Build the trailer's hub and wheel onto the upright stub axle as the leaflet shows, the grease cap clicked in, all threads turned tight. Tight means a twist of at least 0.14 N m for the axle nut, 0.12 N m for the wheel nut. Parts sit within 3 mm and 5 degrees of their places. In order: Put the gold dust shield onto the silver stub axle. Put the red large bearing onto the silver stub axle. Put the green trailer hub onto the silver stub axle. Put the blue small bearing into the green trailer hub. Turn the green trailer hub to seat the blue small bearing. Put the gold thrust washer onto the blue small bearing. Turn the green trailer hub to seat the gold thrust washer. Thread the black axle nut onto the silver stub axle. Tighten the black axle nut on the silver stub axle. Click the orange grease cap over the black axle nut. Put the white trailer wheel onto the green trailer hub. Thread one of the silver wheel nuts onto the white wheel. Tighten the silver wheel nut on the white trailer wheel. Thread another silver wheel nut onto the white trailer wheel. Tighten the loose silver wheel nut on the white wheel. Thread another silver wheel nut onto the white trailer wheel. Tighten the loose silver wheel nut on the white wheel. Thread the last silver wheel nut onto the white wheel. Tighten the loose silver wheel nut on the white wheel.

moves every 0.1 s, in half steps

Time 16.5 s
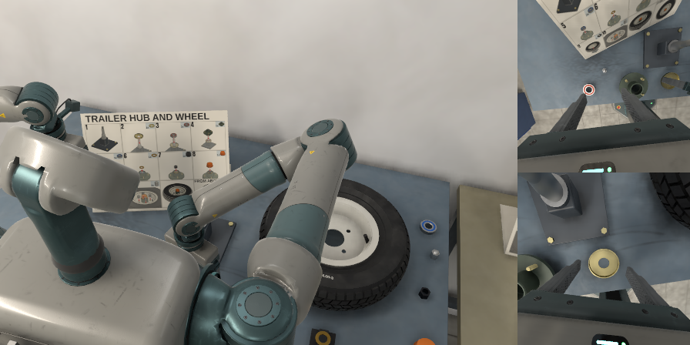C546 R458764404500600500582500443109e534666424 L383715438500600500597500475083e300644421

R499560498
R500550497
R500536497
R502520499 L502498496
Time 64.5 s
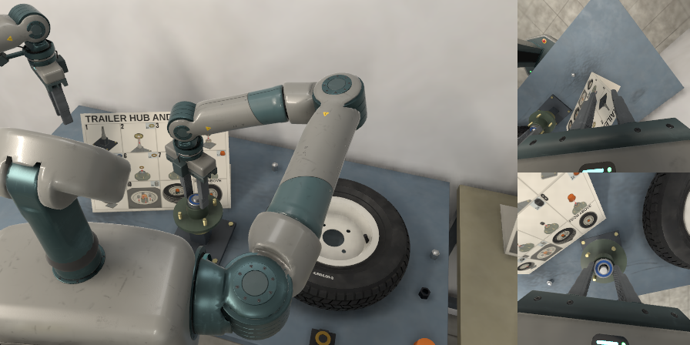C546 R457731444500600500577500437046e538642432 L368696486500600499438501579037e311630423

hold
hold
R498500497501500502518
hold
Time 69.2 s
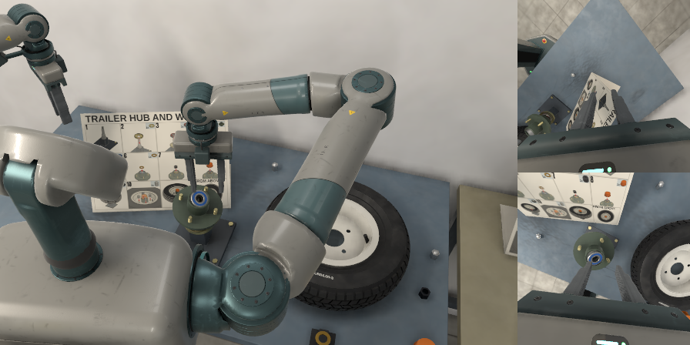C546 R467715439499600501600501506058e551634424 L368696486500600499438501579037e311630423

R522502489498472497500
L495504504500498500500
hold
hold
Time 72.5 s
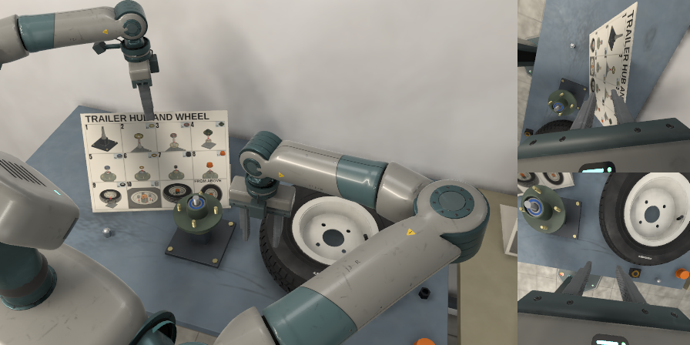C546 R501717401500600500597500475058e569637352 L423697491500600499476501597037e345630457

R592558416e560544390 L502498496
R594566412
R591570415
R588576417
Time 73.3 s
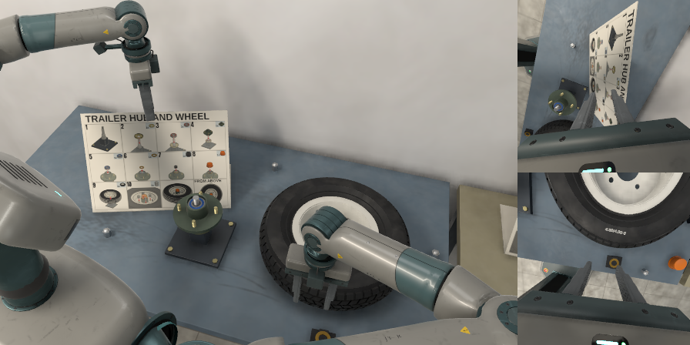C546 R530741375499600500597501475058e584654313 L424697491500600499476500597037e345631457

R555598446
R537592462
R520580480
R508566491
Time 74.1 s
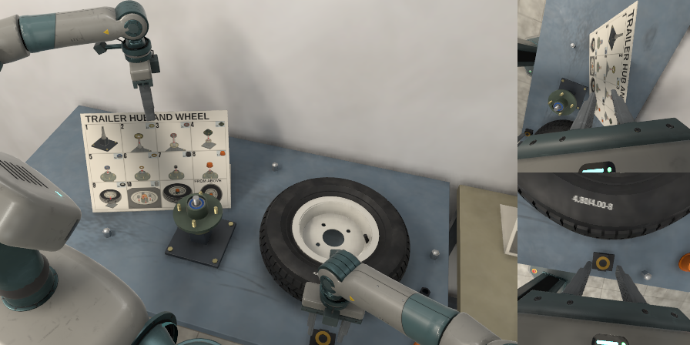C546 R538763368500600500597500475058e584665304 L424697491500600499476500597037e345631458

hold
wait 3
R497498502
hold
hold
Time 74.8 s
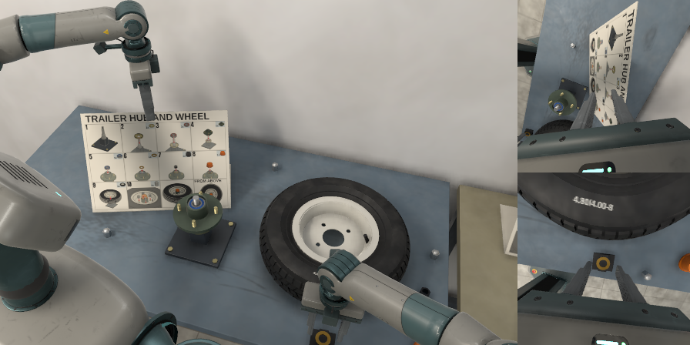C546 R537763368500600500597500475058e584665304 L424697491500600500476500597037e345631457

hold
hold
R497518500500498500500e500504513
R498534501e499510518
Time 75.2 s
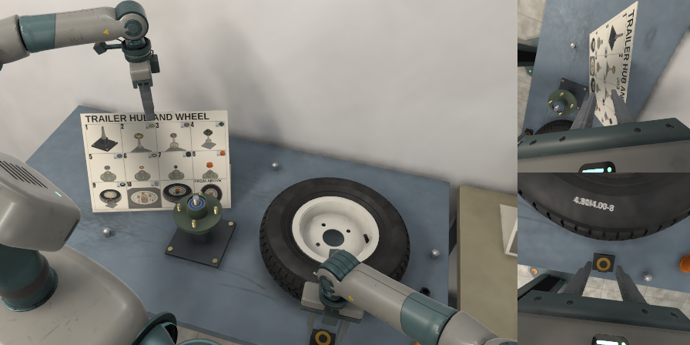C546 R537764369500600500597500476058e584665305 L424697491500600500476500597037e345631458

R498546501
R499544498
R499530498
hold
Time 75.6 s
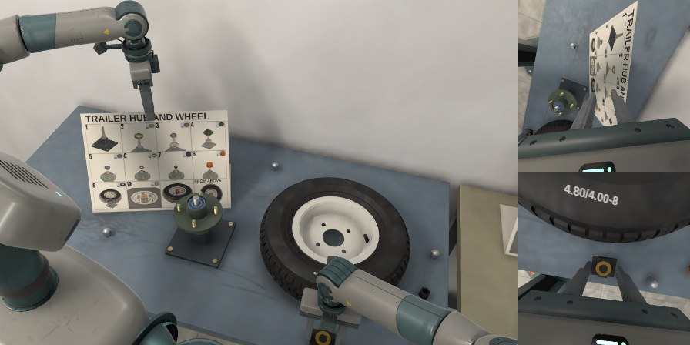C546 R537771369500600500597500476058e584667307 L424697491500600499476500597037e345631457

R499504498
hold
hold
hold
R499498498500500500460
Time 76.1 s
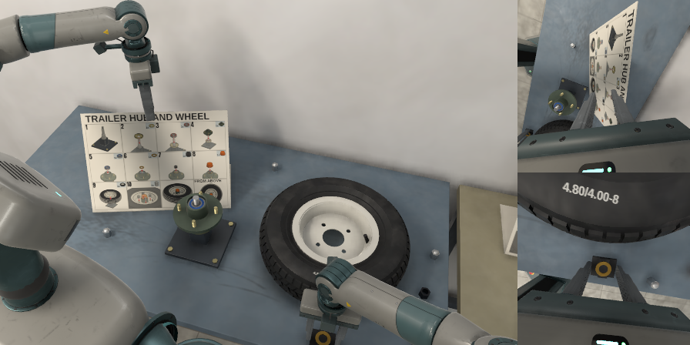C546 R537771369500600500597500476058e584668307 L424697491500600500476500597037e345631457

R499498498500500500460
R499498498500500500460
R499498498500500500490
R497488500500500500490
R497470500500500500490
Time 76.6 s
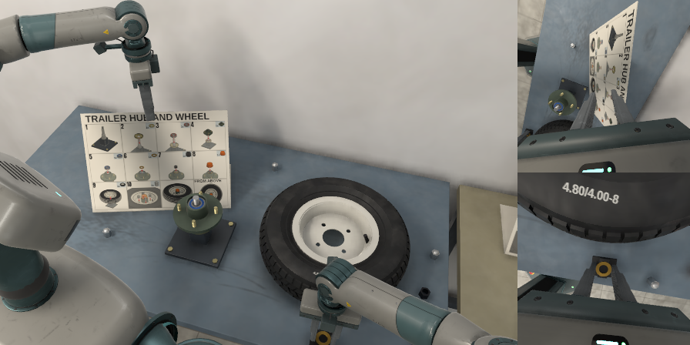C546 R537771369500600500597500476036e584668307 L424697491500600499476500597037e345631457

R490452503
R476440511
R452432526
R428426541e493470580
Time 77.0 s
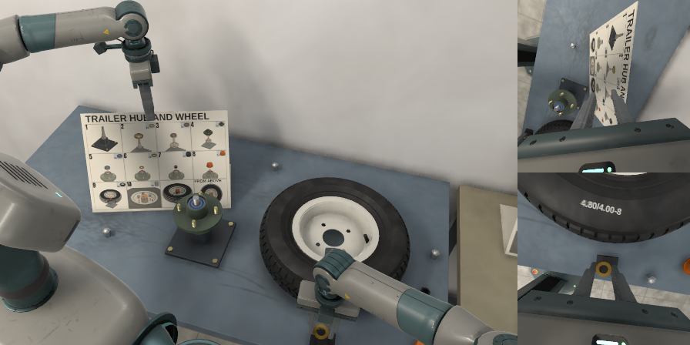C546 R534762370500600500597500476036e584665309 L424696491500600500476500597037e345631457

R411424554e484468609
R398426561e477464627
R394428565500500500500
R392432566
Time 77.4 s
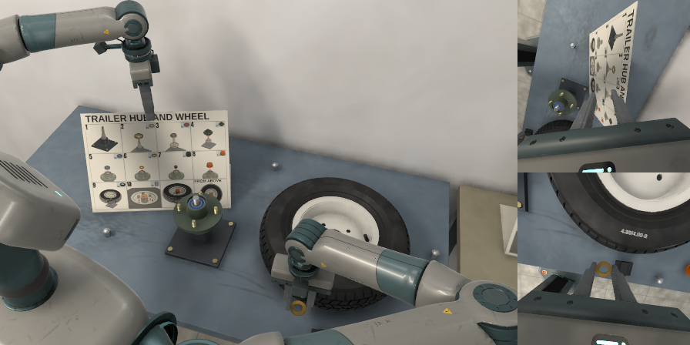C546 R521752379500600500597500476036e581659328 L424697491500600499476500597037e345630458

R392434569
R393436570
R392438573e434464629
R394440575e428462624
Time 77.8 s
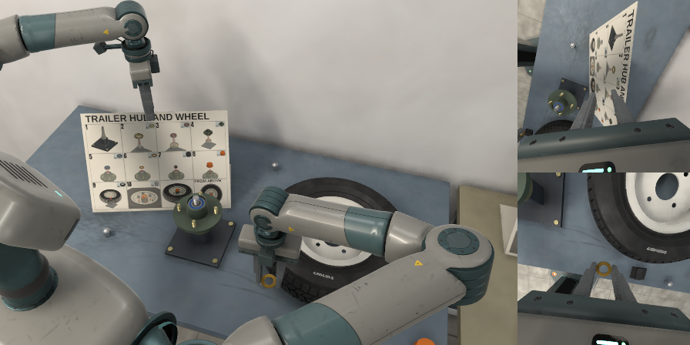C546 R502740392500600500597500476036e572654349 L424697491500600500476500597037e345631457

R394442579e421462619
R395442581e420466610
R398446584e415472603
R399448585e412474596
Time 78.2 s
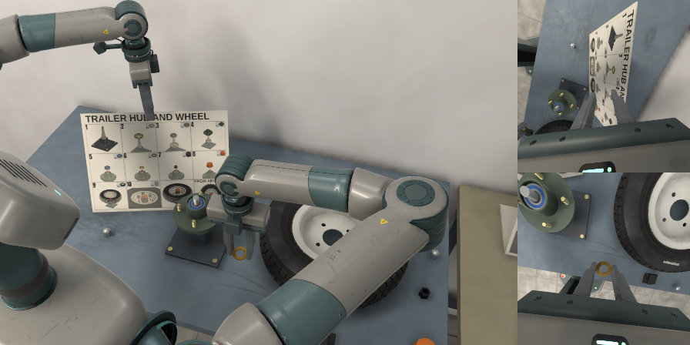C546 R485731405500600499597499476036e559648369 L424697491500600499476500597037e345630457

R400452590e404472592
R402456593
R407460599
R413466605
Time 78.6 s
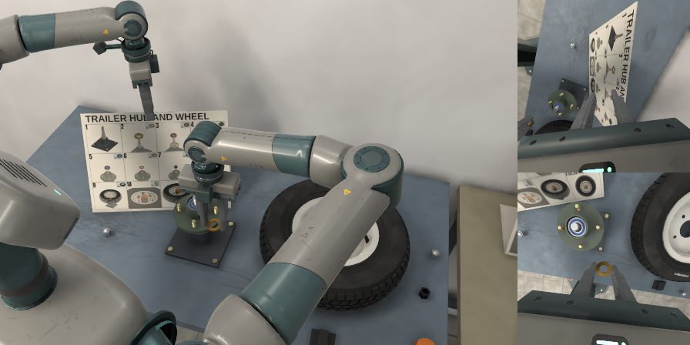C546 R469724421500600499597499476036e543643383 L423697491500600499476500597037e345630457

R424476609
R438490611503502500500
R456508595
R478524567
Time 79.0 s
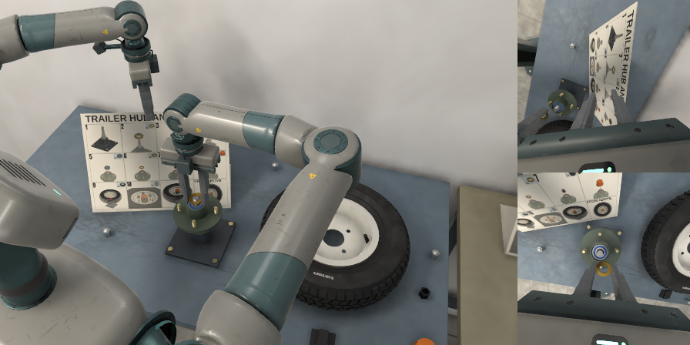C546 R458721437500600499597499475036e528644393 L423697491500600499476500597037e345630457

R493526538
R501520514
R504508502
hold
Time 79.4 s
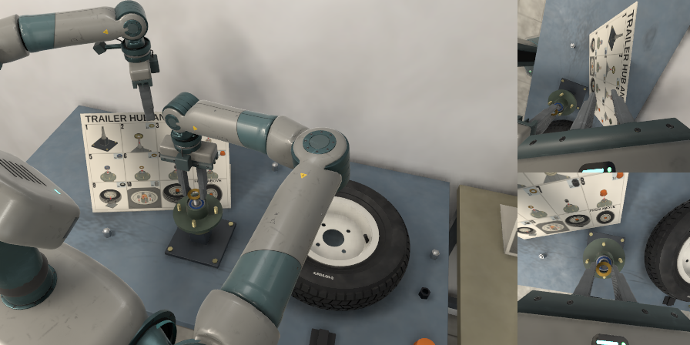C546 R456725444500600500597500475036e525647395 L424697491500600499476500597037e345630457

hold
hold
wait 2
R502498496
R504498495
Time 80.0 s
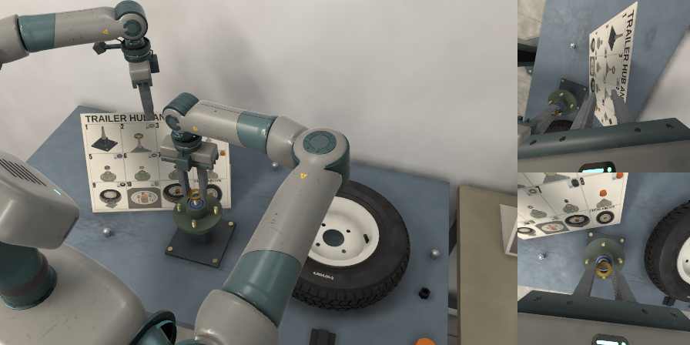C546 R457725444500600500597500475036e525647395 L423697491500600499476500597037e345630457

hold
hold
hold
hold
R502508499
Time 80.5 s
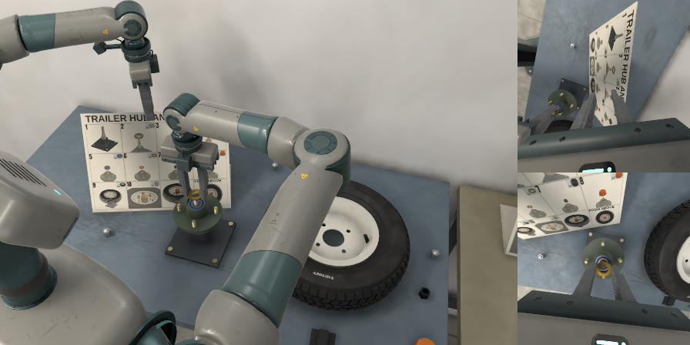C546 R457725444500600500597500475036e526647395 L423697491500600499476500597037e345630457

R502518499
R502526499
R502526499
R500524497
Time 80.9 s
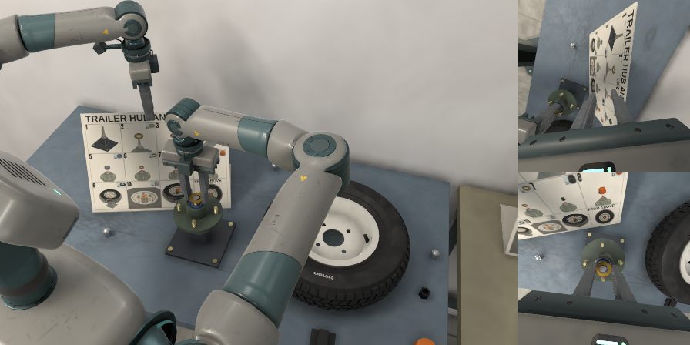C546 R457729444500600500597500475036e526649395 L423697491500600499476500597037e345630457

R500522497
R500514497
hold
hold
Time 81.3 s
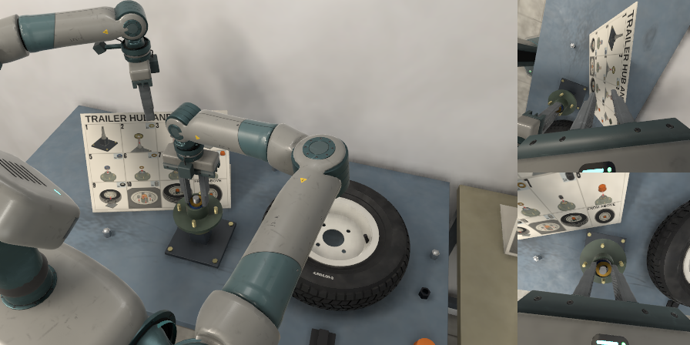C546 R457732444500600500597500475036e526651395 L423697491500600499476500597037e345630457

hold
R500498497500500500538
hold
hold
hold
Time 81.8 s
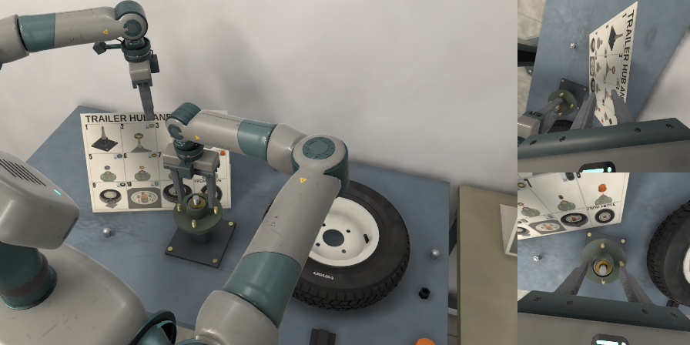C546 R457732444500600500597500475074e526651395 L423697491500600499476500597037e345630457

R500500497
R499510496
R499520496
R499520496
hold
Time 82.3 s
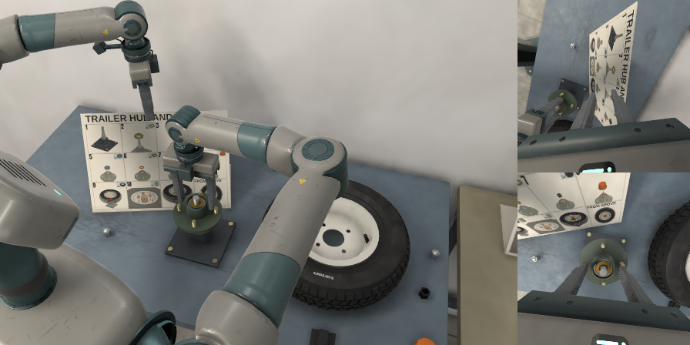C546 R457734444500600500597500475074e525653396 L423697491500600499476500597037e345630457

hold
hold
R500498497500500500480
hold
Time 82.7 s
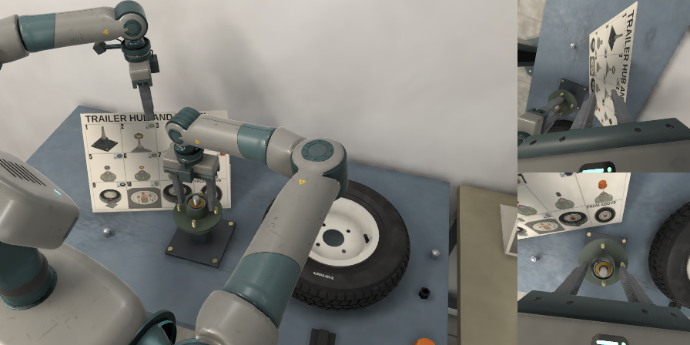C546 R457735444500600500597500475074e525653396 L423697491500600499476500597037e345630457

R500498497
hold
R502498496501498502500
R500498497501486502500
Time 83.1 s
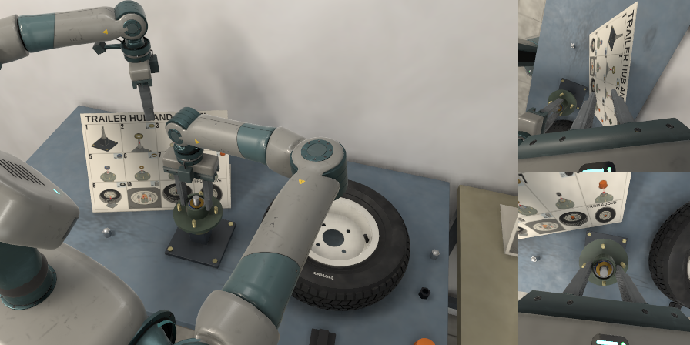C546 R457735444500600500597500475057e525653396 L423697491500600499476500597037e345630457

R500498497500474500500
R500498497500464500500
R500498497500460500500
R500498497500458500500
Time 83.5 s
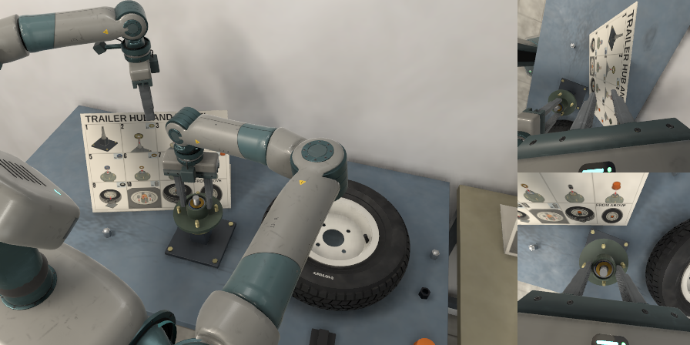C546 R457735444500600500600500494057e525653396 L424697491500600499476500597037e345630457

R500498497500458500500
R500498497500458500500e500502500
R500498497500458500500
R500500497500458500500
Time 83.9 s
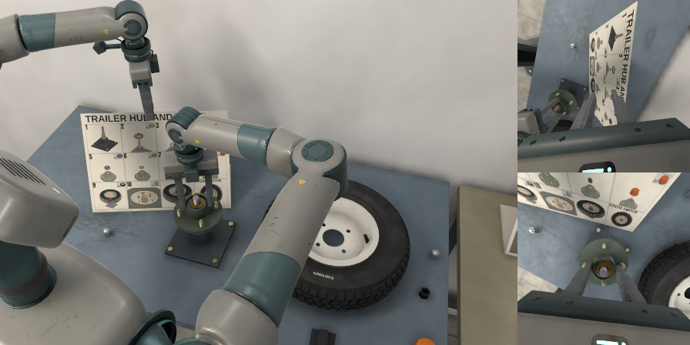C546 R457735444500600500598500517057e525653396 L424697491500600499476500597037e345630458

R500500497500462500500
R502500496501472502500
R502498496501484502507
R502498496500494500506
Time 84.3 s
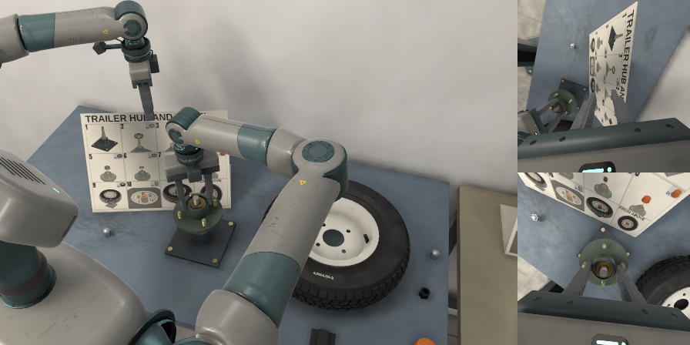C546 R457735444500600500595500531057e526654396 L423697491500600499476500597037e345630458

R500498497500498500500
hold
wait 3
R500498497500500500516
hold
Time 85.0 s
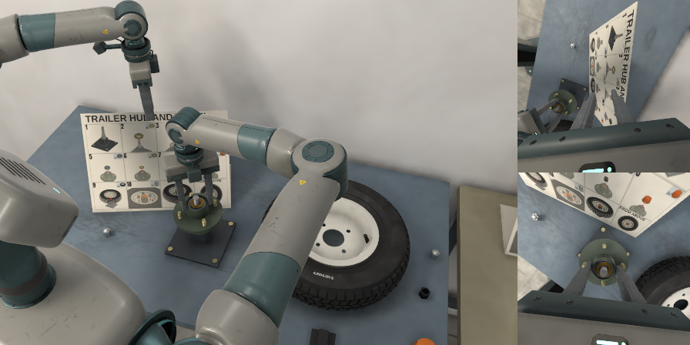C546 R457735444500600500595500532057e525654396 L423697491500600499476500597037e345630458

hold
hold
R502488496
R502466496
R506446495500504500500
